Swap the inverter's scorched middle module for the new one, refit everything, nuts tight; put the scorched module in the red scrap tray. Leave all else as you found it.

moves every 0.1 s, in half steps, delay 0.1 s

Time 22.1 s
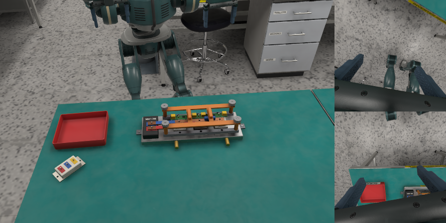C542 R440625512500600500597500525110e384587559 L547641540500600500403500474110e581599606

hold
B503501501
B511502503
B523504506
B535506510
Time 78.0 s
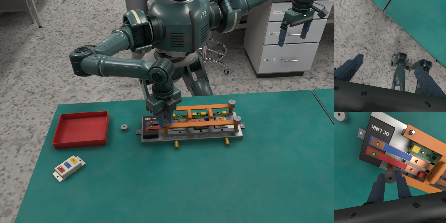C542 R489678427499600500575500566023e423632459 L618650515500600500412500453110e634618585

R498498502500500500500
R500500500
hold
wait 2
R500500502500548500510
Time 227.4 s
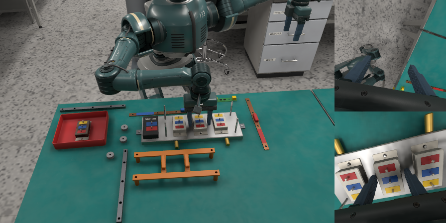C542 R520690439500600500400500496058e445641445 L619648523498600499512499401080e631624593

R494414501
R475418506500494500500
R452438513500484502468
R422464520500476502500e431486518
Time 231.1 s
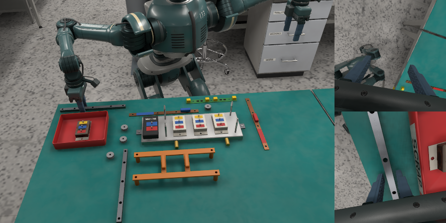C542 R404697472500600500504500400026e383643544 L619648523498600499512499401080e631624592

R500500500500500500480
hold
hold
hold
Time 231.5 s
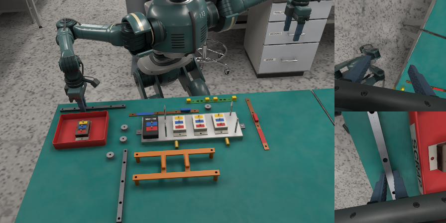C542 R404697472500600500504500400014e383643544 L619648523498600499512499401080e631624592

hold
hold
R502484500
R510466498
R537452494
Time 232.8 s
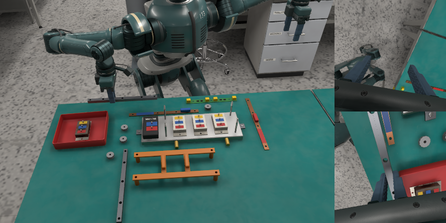C542 R440680465499600500504500400013e380640511 L619648523498600499512499401080e631624592

R607476478
R607476478
R606476480
R606476480e588502390
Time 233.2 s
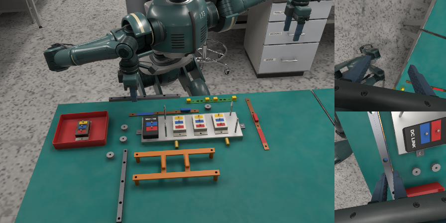C542 R463675460499600500504501400013e391641481 L619648523498600499512499401080e631624592

R606476480
R607476478
R606478480e604486427
R606480480e600464444
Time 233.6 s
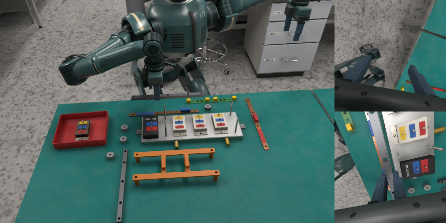C542 R482671456499600501504501400013e412641459 L619648523498600499512499401080e631623592

R604484479e593458458
R594498480e584472468
R577514483
R548522489
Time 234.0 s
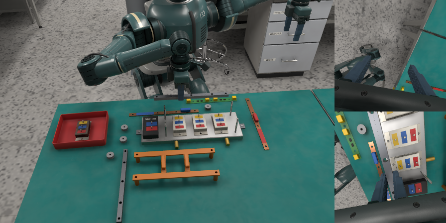C542 R503669452499600500504500400013e432634449 L619648523498600499512499401080e631623593

R521522495
R504514499
hold
hold
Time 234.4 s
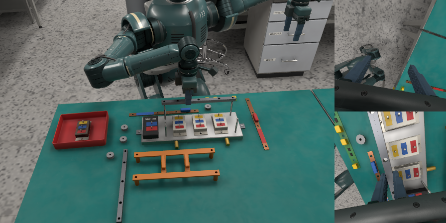C542 R510673450500600500504500400013e437636447 L619648523498600499512499401080e631623593

hold
R498500500
R500504500
R500506500
R500508500
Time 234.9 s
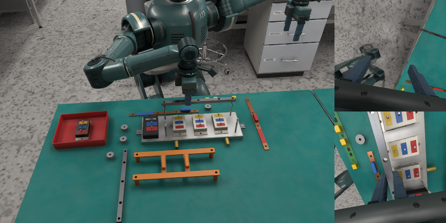C542 R510674450500600500504500400013e437636447 L619648523498600499512499401080e631623593

R500508500
R500508502
R500508502
R500510500
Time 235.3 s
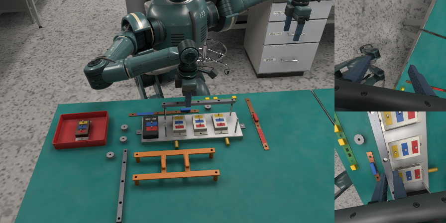C542 R510676450500600500504500400013e437637447 L619648523498600499512499401080e631623593

R500510500
R502510500
R502510500
R500510500
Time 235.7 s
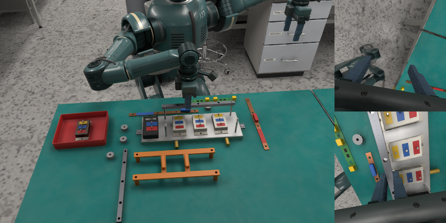C542 R510679450500600500504500400013e437638447 L619648523498600499512499401080e631623593

R500508500498500498500
R500508500
R500508500
R500510500
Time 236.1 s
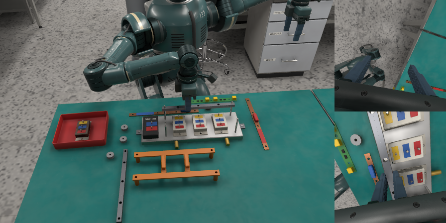C542 R510681450500600500504500400013e436639447 L619648523498600499512499401080e631623593

R500510500
R500510500
R500508500
R500508500
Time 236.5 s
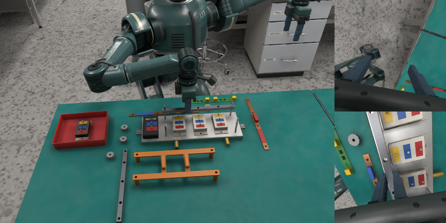C542 R510684450500600500504500400013e436640447 L619648523498600499512499401080e631623593

R500510500
R500510500
R500510500
R500508500
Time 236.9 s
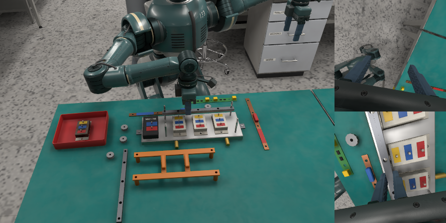C542 R510686450500600500504499400013e436641447 L619648523498600499512499401080e631623593

R500510500
R500510500
R500510500
R500508500
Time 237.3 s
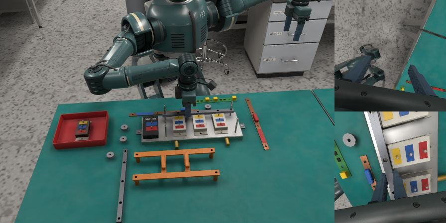C542 R510688450500600500504500400013e435642447 L619648523498600499512499401080e631623593

R500508500
R502508500
R502508500
R500508502
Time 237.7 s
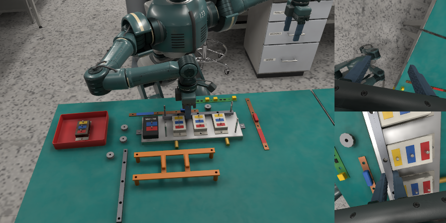C542 R510691450500600499504499400013e435643447 L619648523498600499512499401080e631623593

R500506502
R500502500
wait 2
R500502500500500500513
hold
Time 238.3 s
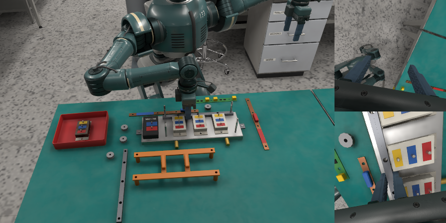C542 R510691450500600499504499400013e435644447 L619648523498600499512499401080e631623593

R500500500
hold
hold
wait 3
R500482500
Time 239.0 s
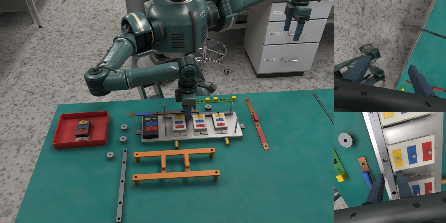C542 R510691450500600499504499400026e435644447 L619648523498600499512499401080e631623593

R500458500
R500432498
R493418493500502500500
R475424476502516500500
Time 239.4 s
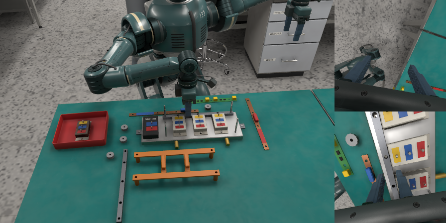C542 R510684450500600499504499400026e436641447 L619648523498600499512499401080e631623593

R456442455502532500500
R438466432500546500500e451486519
R427484420500554500500e442492524
R422496415500562500500
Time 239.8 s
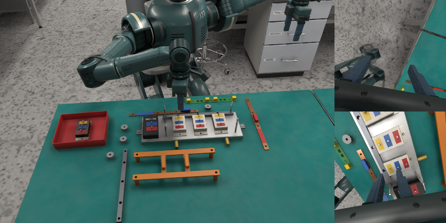C542 R502671441501600500484500401026e430636449 L619648523498600499512499401080e631623593

R422502415500568500500
R422506415500572502500
R422506415500572502500
R422506417500572500500
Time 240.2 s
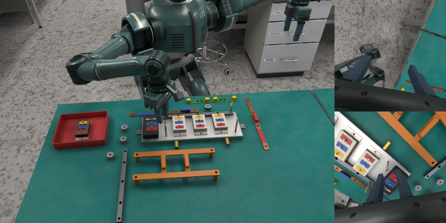C542 R485671424500600500440500420026e420637454 L619648523498600499512499401080e631624593

R422506415500572500500
R422508415500568500500
R424512418500564502500
R427526422498556502500
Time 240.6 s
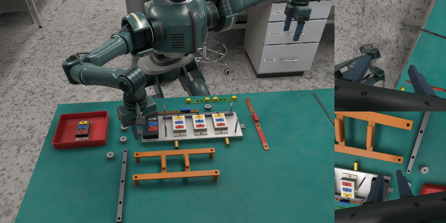C542 R469672406501600501408501461026e416638456 L619648523498600499512499401080e631623593

R436542428498548500500
R457562451498532500500
R480574475500514500500
R493570491500504502500
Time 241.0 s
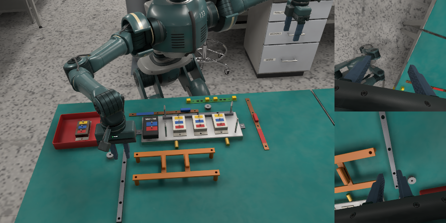C542 R455680392501600500400501495026e417640455 L619648523498600499512499401080e631623593

R501552496
R502528500e496502501
R502510500
hold
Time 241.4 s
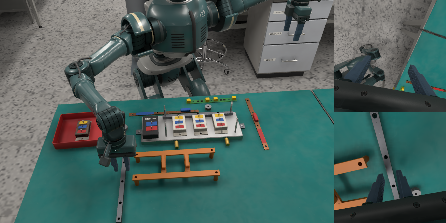C542 R454692391500600501400500497026e417643455 L619648523498600499512499401080e631623593

hold
R500512500
R500522500
R500526500
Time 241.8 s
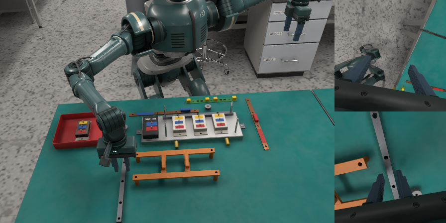C542 R454692391500600500400500496026e417643455 L619648523498600499512499401080e631623593

R500522500
R500514500
hold
hold
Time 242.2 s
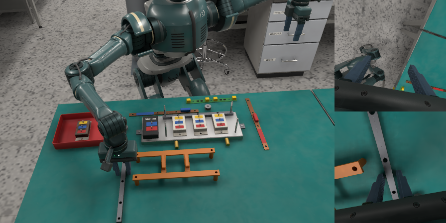C542 R454697391500600500400500496026e417644456 L619648523498600499512499401080e631623593

R500500500500500500480
hold
hold
hold
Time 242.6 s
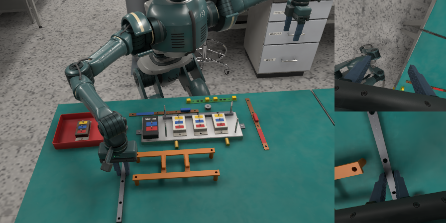C542 R454697391500600500400500496014e417644456 L619648523498600499512499401080e631623593

hold
hold
R500482500
R502462502500498500500
R515436508498488498500
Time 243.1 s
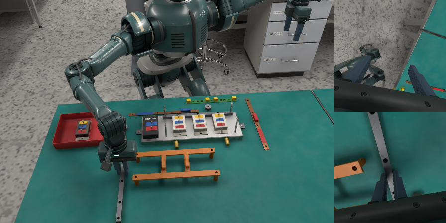C542 R454695391500600501400500496013e417644455 L619648523498600499512499401080e631623593

R532424519498476500500
R553426534498460500500
R572440547498444500500
R583454555500432500500
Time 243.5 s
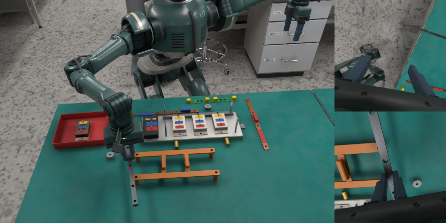C542 R462681396500600500403500475013e417640455 L619648523498600499512499401080e631623593

R588464558500426500500
R590468558500422500500e528486486
R590470560500420500500e535480485
R588470558500420500500
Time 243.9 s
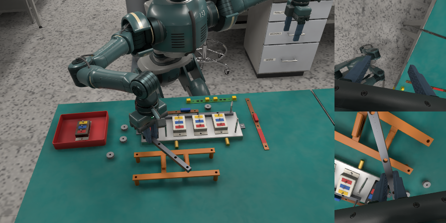C542 R479675407500600500426500433013e422638452 L619648523498600499512499401080e631623593

R590472558498422498500
R590474558498426498500
R588482558500434500500
R579498552500446500500
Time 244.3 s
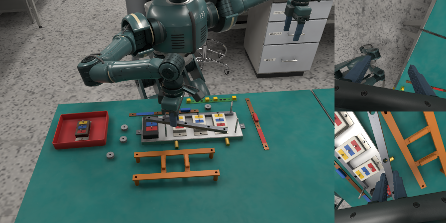C542 R500669420500600500480500402013e432635449 L619648523498600499512499401080e631624592

R564512542500460498500
R537522526500478498500
R517522511
R504516503
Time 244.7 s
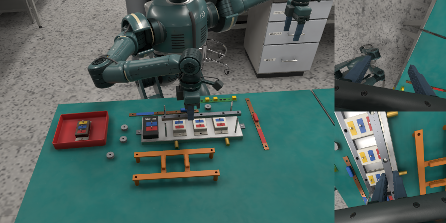C542 R511672428500600500505500400013e441635446 L619648523498600499512499401080e631624592

hold
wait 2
R500500498
R500504498500502498500
R498506500
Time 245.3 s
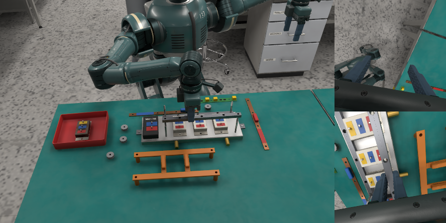C542 R511673428500600500505500400013e441636446 L619648523498600499512499401080e631624592

R498506500
R500508500
R500510500
R500510500
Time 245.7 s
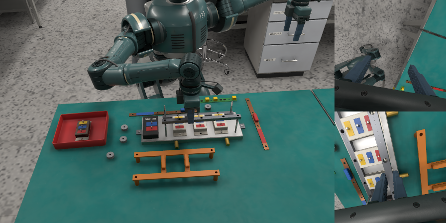C542 R511675428500600500504500400013e440637446 L619648523498600499512499401080e631624592

R500508500
R500508500
R500508500
R500510500
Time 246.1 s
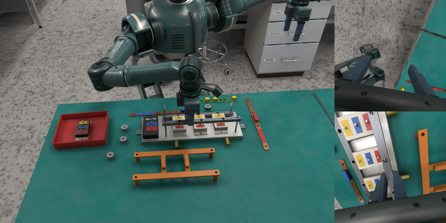C542 R511678428500600500504500400013e440638446 L619648523498600499512499401080e631624592

R500510500
R500510502
R500508502
R500508500
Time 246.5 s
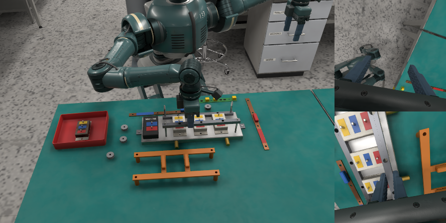C542 R511680428500600500504500400013e440639446 L619648523498600499512499401080e631624592

R500508500
R500510500
R502510500
R500510500
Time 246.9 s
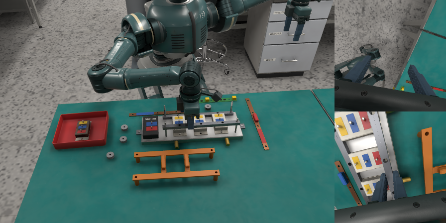C542 R511682428500600500504500400013e439640446 L619648523498600499512499401080e631624592

R500510500
R500508500
R500508500
R500508500
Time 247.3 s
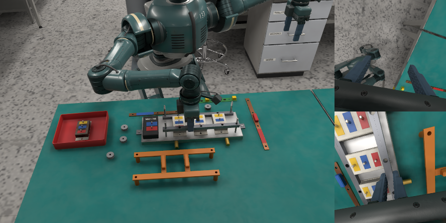C542 R511685428500600500504500400013e439641446 L619648523498600499512499401080e631624592

R500510500
R502510500
R502510500
R500508500
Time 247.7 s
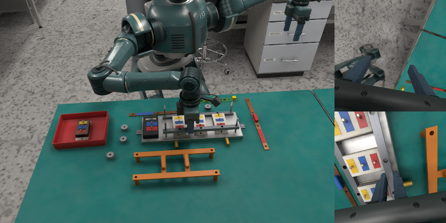C542 R511687428500600500504500400013e439642446 L619648523498600499512499401080e631624592

R500508500
R500508500
R500510500
R500508500
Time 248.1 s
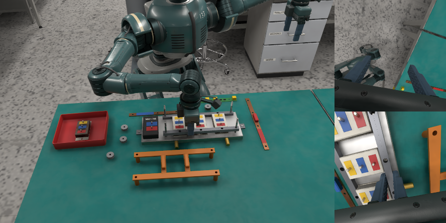C542 R511689428500600500504500400013e439643446 L619648523498600499512499401080e631624592

R500508500
hold
R500502500
hold
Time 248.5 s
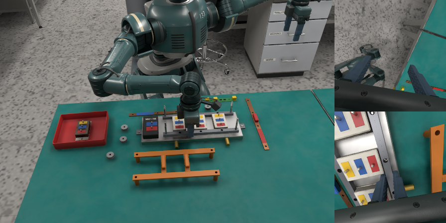C542 R511691428500600500504500400013e439644446 L619648523498600499512499401080e631624592

hold
R500498500500500500500
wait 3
R500500500500500500513
R500502500
hold
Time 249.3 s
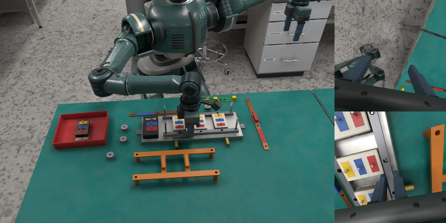C542 R511691428500600500504500400019e439644446 L619648523498600499512499401080e631624592

hold
hold
hold
R500482502
R500462502
